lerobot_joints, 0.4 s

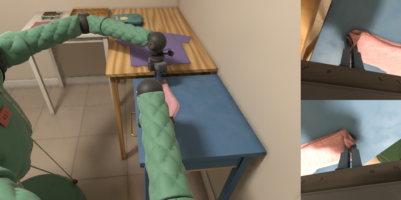R joints 83 51 -82 128 83 -89 130, 621 -152 785, 11 8 -99, -80 -58 -14, 5. L joints 86 43 -84 106 91 -86 66, 761 127 786, 1 -14 -99, 5 -99 14, 5. Torso joints 445. Base. Camera 403 -650 1401, 29 70 -65, 93 -37 1
{"right_j1.pos": 83.0, "right_j2.pos": 51.4, "right_j3.pos": -81.7, "right_j4.pos": 127.9, "right_j5.pos": 82.7, "right_j6.pos": -88.8, "right_j7.pos": 130.2, "right_grip.pos": 5, "left_j1.pos": 85.8, "left_j2.pos": 42.8, "left_j3.pos": -84.2, "left_j4.pos": 105.8, "left_j5.pos": 90.8, "left_j6.pos": -86.3, "left_j7.pos": 65.6, "left_grip.pos": 4, "t1.pos": 444.6, "forward.pos": 0.0, "left.pos": 0.0, "turn_left.pos": 0.0}

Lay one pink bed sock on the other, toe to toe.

{"right_j1.pos": 86.1, "right_j2.pos": 47.1, "right_j3.pos": -81.0, "right_j4.pos": 122.6, "right_j5.pos": 90.2, "right_j6.pos": -95.8, "right_j7.pos": 128.9, "right_grip.pos": 0, "left_j1.pos": 84.4, "left_j2.pos": 44.3, "left_j3.pos": -81.6, "left_j4.pos": 106.3, "left_j5.pos": 93.0, "left_j6.pos": -82.7, "left_j7.pos": 64.2, "left_grip.pos": 0, "t1.pos": 444.2, "forward.pos": -0.1, "left.pos": 0.0, "turn_left.pos": 0.0}
